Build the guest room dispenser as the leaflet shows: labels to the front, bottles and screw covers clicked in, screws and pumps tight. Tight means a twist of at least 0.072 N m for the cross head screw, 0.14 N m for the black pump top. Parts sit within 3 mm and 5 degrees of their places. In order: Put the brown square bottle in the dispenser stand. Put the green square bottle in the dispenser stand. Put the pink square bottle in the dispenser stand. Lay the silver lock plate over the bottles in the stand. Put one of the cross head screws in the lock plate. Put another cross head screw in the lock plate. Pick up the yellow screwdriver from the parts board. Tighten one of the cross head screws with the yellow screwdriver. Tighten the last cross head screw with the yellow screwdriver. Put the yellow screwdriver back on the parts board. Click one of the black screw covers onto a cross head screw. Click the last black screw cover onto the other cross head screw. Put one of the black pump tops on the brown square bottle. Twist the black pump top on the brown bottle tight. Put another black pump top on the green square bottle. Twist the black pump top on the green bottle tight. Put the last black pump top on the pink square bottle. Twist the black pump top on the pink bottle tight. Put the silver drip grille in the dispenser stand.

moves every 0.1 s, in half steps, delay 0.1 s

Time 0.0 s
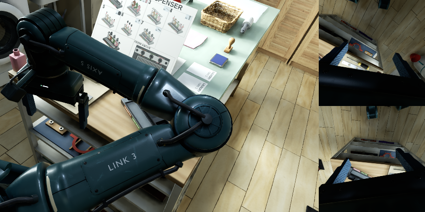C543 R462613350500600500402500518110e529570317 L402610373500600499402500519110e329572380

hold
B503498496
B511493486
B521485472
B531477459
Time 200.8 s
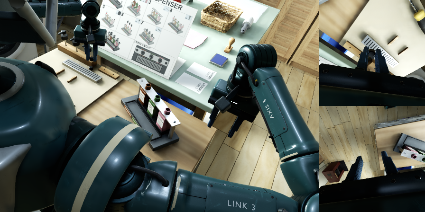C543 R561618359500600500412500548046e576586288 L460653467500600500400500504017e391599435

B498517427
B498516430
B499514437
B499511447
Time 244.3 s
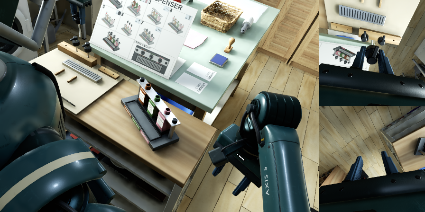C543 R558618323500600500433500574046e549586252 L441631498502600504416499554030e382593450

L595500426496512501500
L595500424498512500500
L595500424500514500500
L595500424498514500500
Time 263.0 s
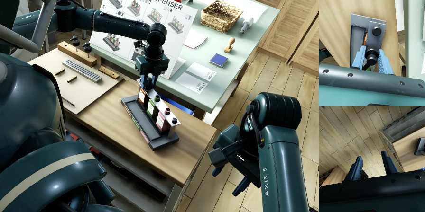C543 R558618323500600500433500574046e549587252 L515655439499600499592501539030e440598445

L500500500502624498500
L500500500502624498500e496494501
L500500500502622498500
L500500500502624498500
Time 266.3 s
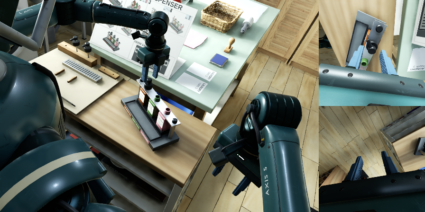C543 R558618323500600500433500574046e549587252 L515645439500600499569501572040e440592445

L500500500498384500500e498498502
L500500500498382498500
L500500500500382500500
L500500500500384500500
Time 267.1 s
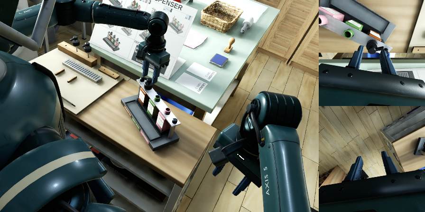C543 R558618323500600500433500574046e549586252 L515645439500600500421500562040e440593445

L500500500498384500500e502500500
L500500500500384500500
L500498500500386500500
L500500500498386500500e502496500
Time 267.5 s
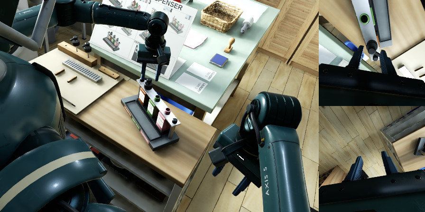C543 R558618323500600500433500574046e549587252 L515645439500600501404500473040e440594445

L500500500498384500500
L500500502500384500500
L500512500500408500500
L500532500500452500500
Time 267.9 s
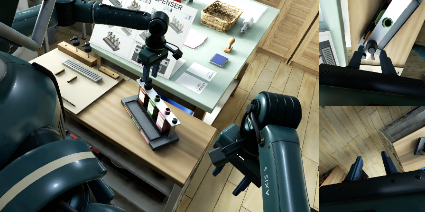C543 R558618323500600500433500574046e549587252 L515645439500600500446500416040e441593445

L500546500
L500548500
L500538500
hold
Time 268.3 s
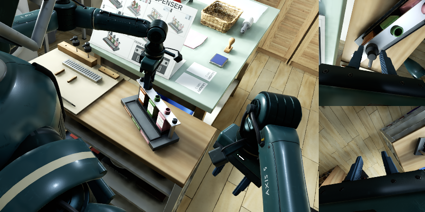C543 R558618323500600500433500574046e549587252 L515653439499600500465500406040e441598444

L502504500500500498460
hold
L500500500500500500500
hold
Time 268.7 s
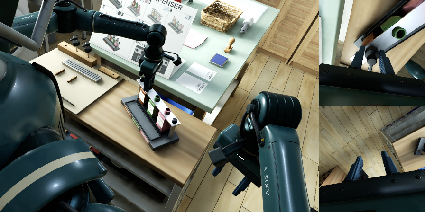C543 R558618323500600500433500574046e549587252 L515655439500600500464500407031e440599444

hold
hold
L500500500500526500500e500494500
L500500500500572500500
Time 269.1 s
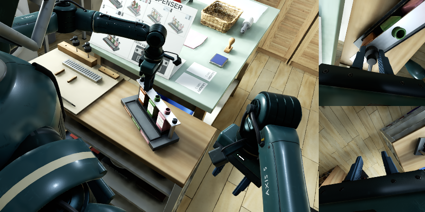C543 R558618323500600500433500574046e549586252 L515655439500600500459500409030e440599444

L500500500502608502500
L500500500502622502500e500496500
L500500500502622500500
L500500500502622500500
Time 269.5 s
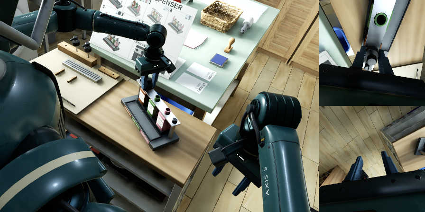C543 R558618323500600500433500574046e549586252 L515656439500600500410500457030e441598444

L500500500502622500500e496496501
L500500500502622500500
L500500500502622500500
L500500500502622500500e500492502
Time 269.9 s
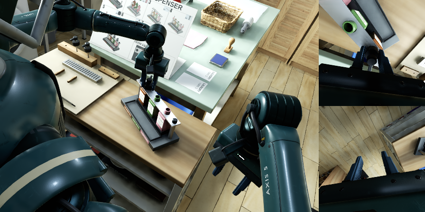C543 R558618323500600500433500574046e549586252 L515656439500600500409500542030e440598445

L500500500502622500500
L500500500502622500500
L500500500502622500500
L500500500502620500500e502494500
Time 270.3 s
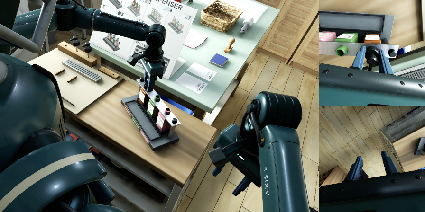C543 R558618323500600500433500574046e549587252 L515656439500600500474500597030e440597445

L500500500502620500500
L500500500502622500500
L500500500502624500500
L500500500502624500500e502494500
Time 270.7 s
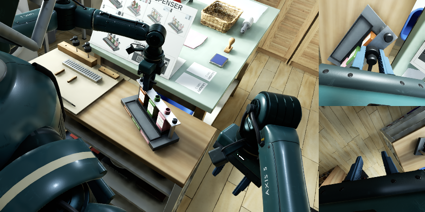C543 R558618323500600500433500574046e549587252 L515656439500600499557501582030e440597445

L500500500502622500500
L500500500504622499500
L500500500504622499500
L500500500502622500500e500494500
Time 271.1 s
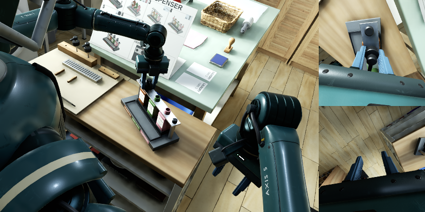C543 R558618323500600500433500574046e549587252 L515656439499600500600501509030e441596445

L500500498500622500500
L500500498502622500500
L500500500502622500500
L500500500500622500500e498496500
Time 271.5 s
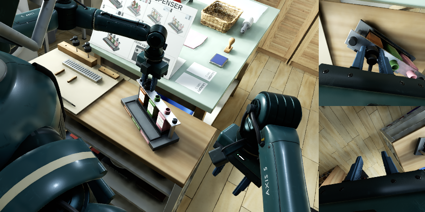C543 R558618323500600500433500574046e549587252 L515656439499600500571501430030e441596444

L500500500500596500500
L500500500500552500500
hold
hold
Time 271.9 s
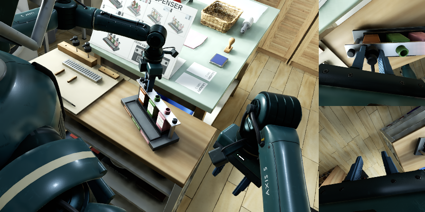C543 R558618323500600500433500574046e549586252 L515656439500600500526500403030e441596444

hold
L500500500500502500512
hold
hold
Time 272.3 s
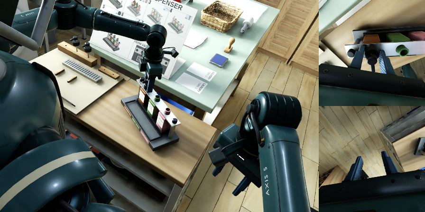C543 R558618323500600500433500574046e549586252 L515656439499600500525500403042e441596444

hold
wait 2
L500494500
L500484500
L500464500
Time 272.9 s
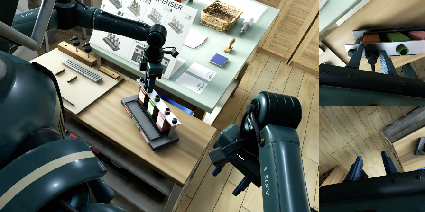C543 R558618323500600500433500574046e549586252 L515655439499600500525500403042e441596444

L498448500
L495440503500494500500
L487444509500486500510
L476460521500468500500e476476511
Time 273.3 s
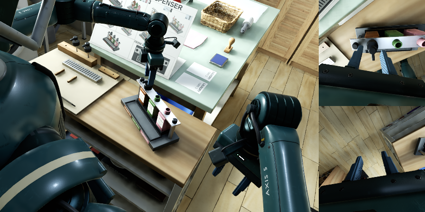C543 R558618323500600500433500574046e549586252 L515645439500600500527500404042e440592445

L464478532500450500500e462482516
Re500500500 L449492541498432500500
L440498549498418502500
L437504553498412502500
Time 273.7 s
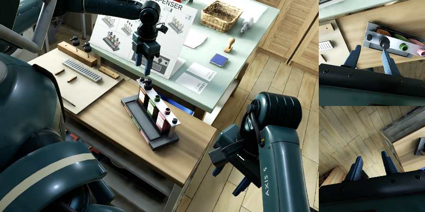C543 R558618323500600500433500574046e549587252 L506640446500600500562500422052e433588448

L435508554498410500500
L435508554498412500500
L435508554498412500500
L437510552498412500500
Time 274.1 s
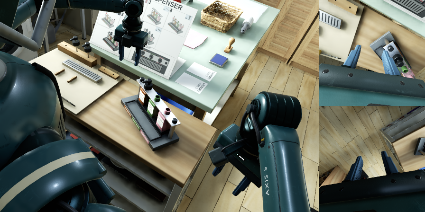C543 R558618323500600500433500574046e549587252 L493642457499600499597500475052e419589452

L435510554498410500500
L435508554498412500500e442502504
L435508554498410498500e441498502
L435508554498410498500e443500499
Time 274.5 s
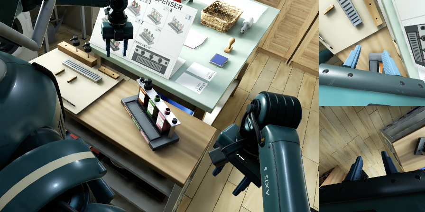C543 R558618323500600500433500574046e549586252 L479644468501600498593500538052e407591453

L435510554498412500500e451502498
L436510556498412500500
L438508555498412498500
L435508554498410498500
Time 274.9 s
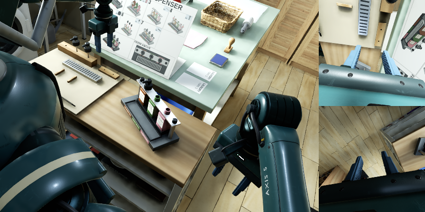C543 R558618323500600500433500574046e549586252 L466646480503600498552500586052e396591453

L435510554500410498500
L436510556500410500500
L438508555500412498500e468500494
L436508556500412498500e470498494
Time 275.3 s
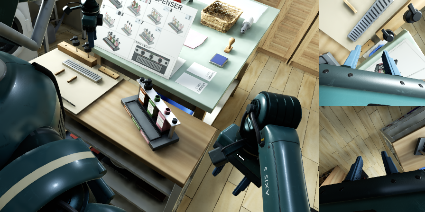C543 R558618323500600500433500574046e549586252 L452647491504600500489500599052e387592451

L433508554500412498500e472500493
L435510554500412500500e481502496
L437510553500414500500e485500495
L448512545500428500500
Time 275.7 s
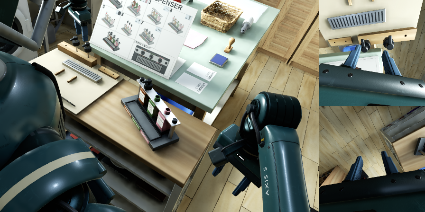C543 R558618323500600500433500574046e549587252 L439649502504600503432500574052e381592450

L458512535500444498500
L474510524502464500500
L484508513502480500500
L495506505500492500500
